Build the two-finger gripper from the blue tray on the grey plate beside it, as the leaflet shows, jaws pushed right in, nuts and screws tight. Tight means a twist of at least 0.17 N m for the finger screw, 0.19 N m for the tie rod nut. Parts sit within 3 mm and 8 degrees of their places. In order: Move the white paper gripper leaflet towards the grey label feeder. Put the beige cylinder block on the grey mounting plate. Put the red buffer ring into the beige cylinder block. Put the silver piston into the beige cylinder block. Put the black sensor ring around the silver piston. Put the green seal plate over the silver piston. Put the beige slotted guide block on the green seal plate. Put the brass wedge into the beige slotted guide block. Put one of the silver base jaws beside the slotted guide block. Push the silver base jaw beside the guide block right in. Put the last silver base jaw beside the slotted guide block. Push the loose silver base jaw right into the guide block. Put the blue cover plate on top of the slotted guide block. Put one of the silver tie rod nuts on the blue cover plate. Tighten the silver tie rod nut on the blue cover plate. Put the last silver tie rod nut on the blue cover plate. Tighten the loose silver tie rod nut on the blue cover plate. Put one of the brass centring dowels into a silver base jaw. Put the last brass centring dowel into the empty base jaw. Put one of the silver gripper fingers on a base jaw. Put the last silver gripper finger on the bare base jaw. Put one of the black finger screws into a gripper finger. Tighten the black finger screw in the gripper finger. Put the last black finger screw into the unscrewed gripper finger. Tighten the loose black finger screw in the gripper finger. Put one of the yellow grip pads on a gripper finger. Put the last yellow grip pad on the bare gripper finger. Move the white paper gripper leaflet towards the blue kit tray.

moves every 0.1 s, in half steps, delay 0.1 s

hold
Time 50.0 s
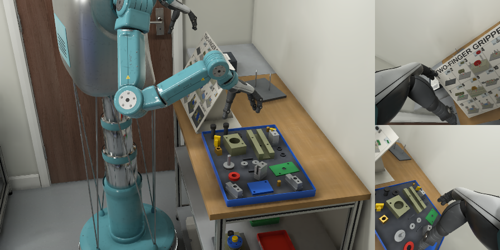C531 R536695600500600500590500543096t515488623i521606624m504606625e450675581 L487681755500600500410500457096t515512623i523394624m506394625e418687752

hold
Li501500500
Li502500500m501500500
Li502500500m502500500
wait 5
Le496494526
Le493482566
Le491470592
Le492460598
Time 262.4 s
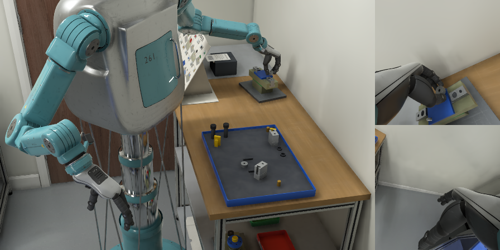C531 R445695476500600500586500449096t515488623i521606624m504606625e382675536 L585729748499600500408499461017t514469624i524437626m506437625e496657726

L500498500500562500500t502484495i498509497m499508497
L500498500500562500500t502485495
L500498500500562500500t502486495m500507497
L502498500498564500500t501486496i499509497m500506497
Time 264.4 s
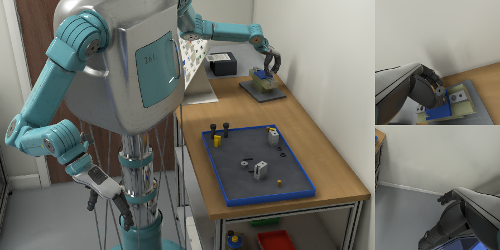C531 R445695476500600500586500449096t515488623i521606624m504606625e382675536 L585728748500600499431499428027t515474624i524433625m507432624e497667717

L500500498502382502500i499499500
L500502498502390502500m500499500
L500500498502398502500
L498500498500432502500
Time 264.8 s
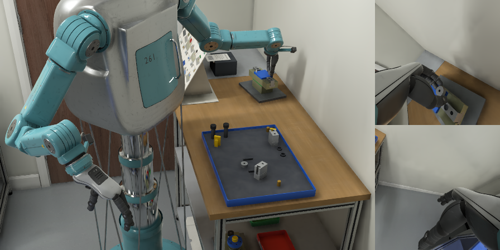C531 R445695476500600500586500449096t515488623i521606624m504606625e382675536 L586728748501600500517500401028t515475624i524432625m507432625e523668700

L498500498500472502500
hold
hold
hold
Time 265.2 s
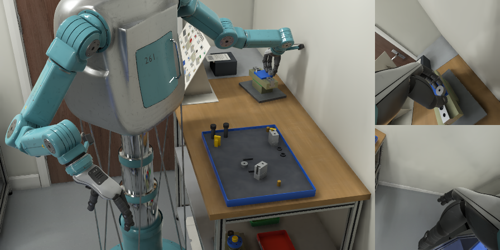C531 R445695476500600500586500449096t515488623i521606624m504606625e382675536 L585728748500600500537500407028t515475624i524432625m507431625e527665699

L500500500500502502500t500495500i500505500m500504500
L500500500500506502500
L500500500500516500500t500495500i500505500m500505500
L500500500500532500500t500497499i500502499m500501499
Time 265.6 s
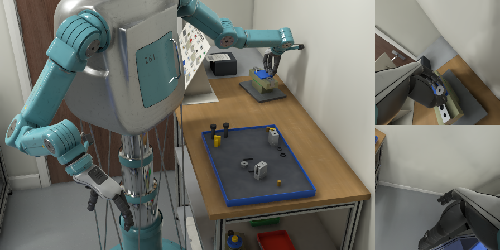C531 R445695476500600500586500449096t515488623i521606624m504606625e382675536 L585728748499600500534500406021t515471624i524435626m507434625e526666699

L500500500500560500500t501486496i499507498m499506498
L498502500498586500500t503476491i498512496m499511496e405528549
L498500500498598500500t503470487i498515494m499514494
L498500502498602500500t503470486i498516494
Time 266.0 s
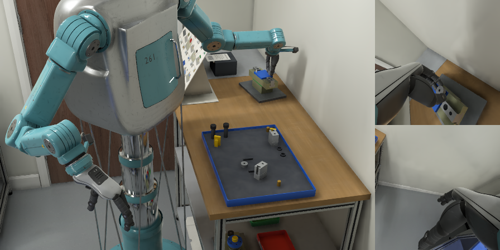C531 R445695476500600500586500449096t515488623i521606624m504606625e382675536 L585728748499600500486500401016t516468624i524437625m506436625e508671708

L500500502500602500500t502471487i498517494m500514494
L500500502500602498500t502472488i497516495e439462563
L500500502498596498500t502474489i497515495m500513495
L500500500498592500500t502477491i497512496m500511496
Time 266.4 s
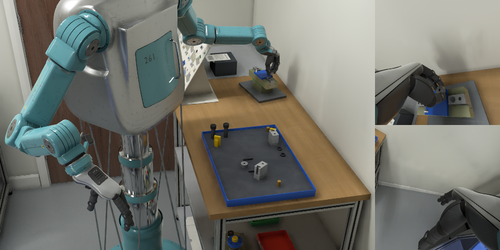C531 R445695476500600500586500449096t515488623i521606624m504606625e382675536 L585729748499600501423500436015t515467624i524437625m506436625e495664720

L500500500498584502500t501481493i498511496m500509496
L502500502498574500500t501484494i498509497m500508497
L502500502498568500500t501485495m499507497
L502500502500568500500t502484495i498508498m499507497
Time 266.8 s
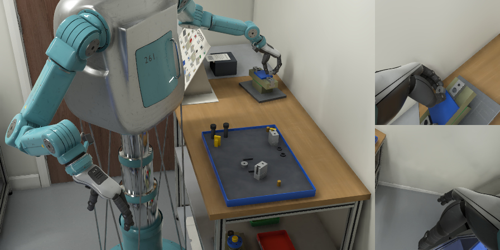C531 R445695476500600500586500449096t515488623i521606624m504606625e382675536 L585729748499600500401499483016t515468624i524438625m507436625e497656726

L502500502500570500500t502482494i498509497m500508497
L502500500498568500500t502478492i498511496m500509496
L502500498498548500500t501477491i498512496m500510496
Lt501475491i498513496
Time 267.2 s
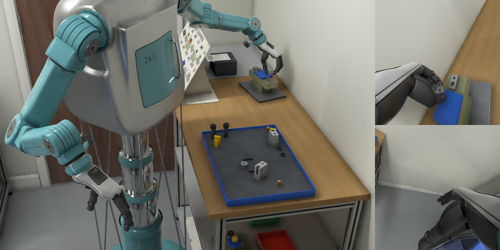C531 R445695476500600500586500449096t515488623i521606624m504606625e382675536 L585729749500600500407500536016t516468624i523437625m506437624e511654722

Lt501474490m500510496
Lt501475490
L502500498500500500500t501477491i498512496
L502500500500496500500t500486496i499507498m500506498
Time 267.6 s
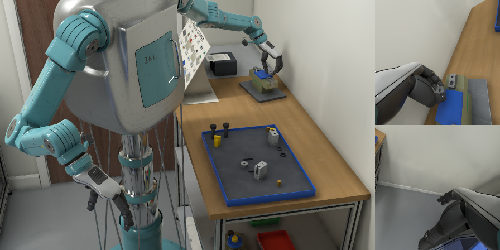C531 R445695476500600500586500449096t515488623i521606624m504606625e382675536 L585729749500600500408500540016t516468624i524438625m507437624e512654722

L500500500500484500500t500497500i500501500m500501500
L500500500500466500500t500501500i500499500m500499500
L500500500500448500500i500498500m500498500
L500502500500436500500t501501500i500498500m500498500
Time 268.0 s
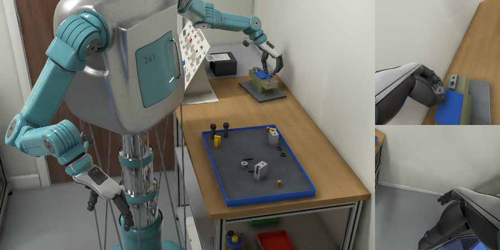C531 R445695476500600500586500449096t515488623i521606624m504606625e382675536 L585728749500600500404500529019t515470625i524437625m507436625e507655723

L499502496500432500500t501502500i500497500m500497500e451506511
L499500494500432500500i499497500e463526493
L500500498500428498500
L502500500500426498500i500499500
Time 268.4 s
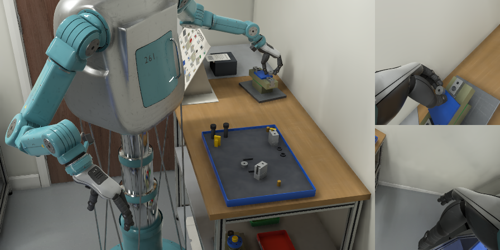C531 R445695476500600500586500449096t515488623i521606624m504606625e382675536 L585729748499600500403499476025t516472624i523433626m507432625e495659724

L502500500500416498500t500501500
L502500502500398500500t500502500
L502500502502384500500
L502500500502380500500
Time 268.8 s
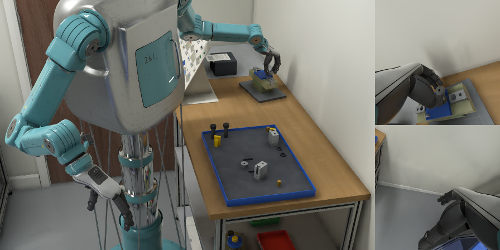C531 R445695476500600500586500449096t515488623i521606624m504606625e382675536 L585729748500600499438499421027t516474624i524432626m507432625e501670713

L502500498502380502500
L502500498502382502500
L500498498502406502500
L498498498502450502500
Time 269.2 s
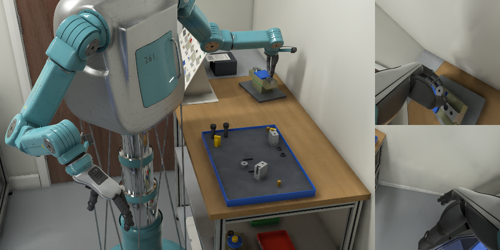C531 R445695476500600500586500449096t515488623i521606624m504606625e382675536 L586729748501600500518500402027t516475624i524432626m507432625e523668700

hold
hold
hold
L500500500500502500500t500498500i500503500m500501500
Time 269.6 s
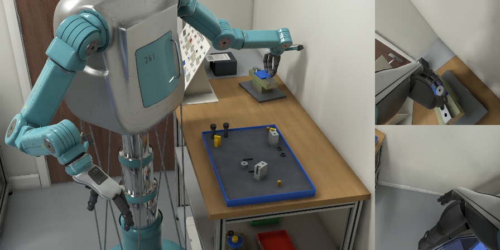C531 R445695476500600500586500449096t515488623i521606624m504606625e382675536 L585728748500600500531500405027t516475624i524432626m507432625e525666699

L500500502498506500500t500495500i500505500m500504500
L498502502498518500500i500505500
L498502500500532500500t499496500i500504500m500504500
L500502500500566500500t500494498i500504499m500502499e426526536
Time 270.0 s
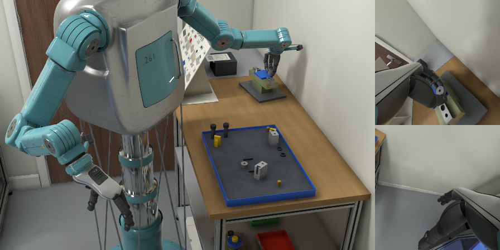C531 R445695476500600500586500449096t515488623i521606624m504606625e382675536 L585728748500600500522500402020t516471624i524436626m507435625e521669701

L500502500500598500500t501480493i498510496m499508496
L498500500500614500500t503469487i497516494m499513494
L498500500498618500500t503471488
L498500502498614500500t503470487i498517494m499514494
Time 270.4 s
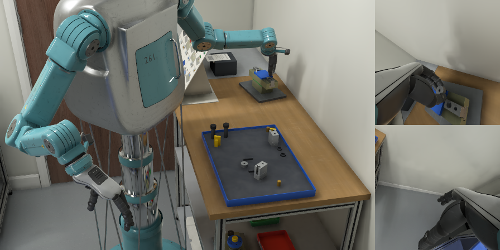C531 R445695476500600500586500449096t515488623i521606624m504606625e382675536 L585729748499600500454500411016t516468623i523437625m506437624e500670713

L500500502498608500500e458444569
L500500502498594500500t502473489m500513495
L500500502498578500500t502475490i497515495m501512496
L500500502498568500500t502478491i497513495m501510496
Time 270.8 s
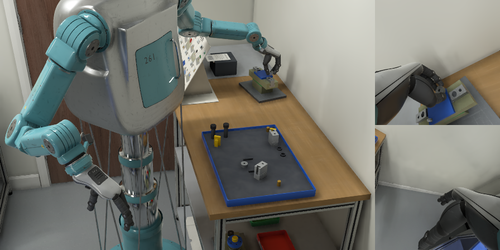C531 R445695476500600500586500449096t515488623i521606624m504606625e382675536 L585729748499600500406499466015t516467624i525438625m505437624e495659725

L500500502500566500500t502480493i497511496m500509497
L500500502500568500500t501483494i497510497m500508497
L502500502500570500500t501485495i498509497m500507497
L502500502498570500500
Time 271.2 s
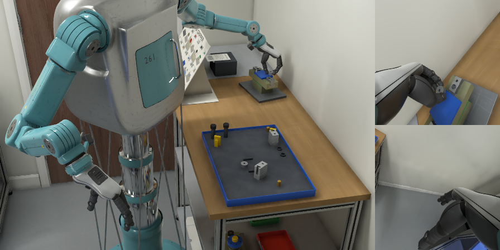C531 R445695476500600500586500449096t515488623i521606624m504606625e382675536 L585729749499600500401499514016t516468624i524437625m506437625e504656724

L500500500498548498500t500485495m499506498
L500498498500520498500t500482494i498511496m499507497
Lt501479493i498512496m500508497
Lt501478492m500509497
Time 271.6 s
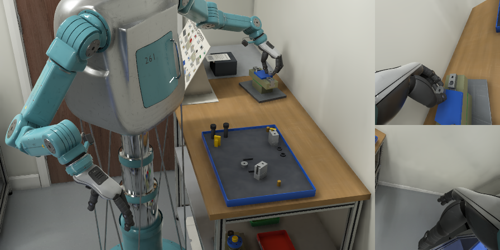C531 R445695476500600500586500449096t515488623i521606624m504606625e382675536 L585729749500600500408500540016t516469624i524438625m506437624e512655722

Lt501478492i498513496m500510496
Li497512496
hold
L502498500t501480493i498511496m500508497
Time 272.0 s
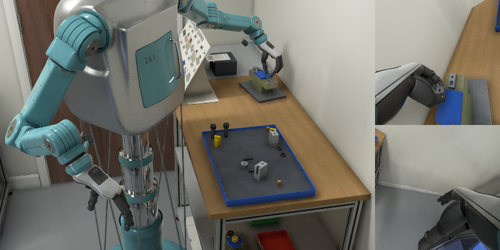C531 R445695476500600500586500449096t515488623i521606624m504606625e382675536 L585729749500600500408500540016t515468624i524438625m506437624e512655722

hold
Lt501481494i498510497
Lt501482494m500507497
hold
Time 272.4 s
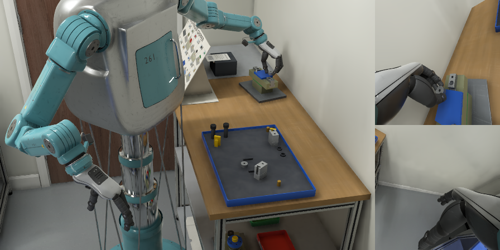C531 R445695476500600500586500449096t515488623i521606624m504606625e382675536 L585729749500600500408500540017t515469624i523438625m507437624e512655721

Lt501483494i499509497
L502498500500496500500t501490497i499506498m500504498
L502498500500484500500t500498500i500501500m500501500
L500498500500466500500t500501500i500499500m500499500
L500498502500448500500i500498500m500498500
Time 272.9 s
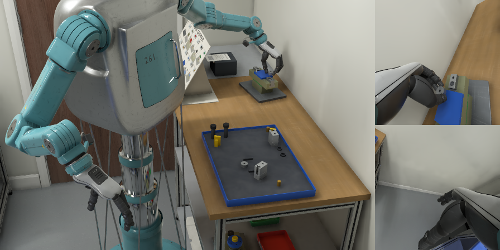C531 R445695476500600500586500449096t515488623i521606624m504606625e382675536 L585728749500600500404500529020t515471625i524437626m507436625e507656723

L498502500500436500500t500501500i499497500m500498500
L498502498500430500500t500502500i499497500m500497500e449508508
L499502496498428500500t500503500i500497500e461528490
L500500498498426500500t500502500
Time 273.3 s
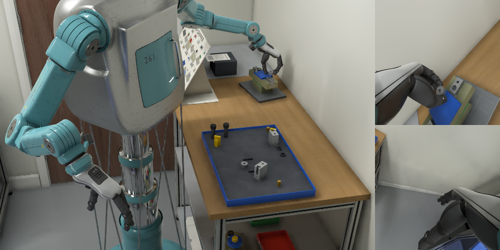C531 R445695476500600500586500449096t515488623i521606624m504606625e382675536 L585729748499600500402499481025t515473624i523433626m507433625e496658725

L502500500500426500500
L502500500502414500500
L502500500502396500500
L502500500502384500500m500499501
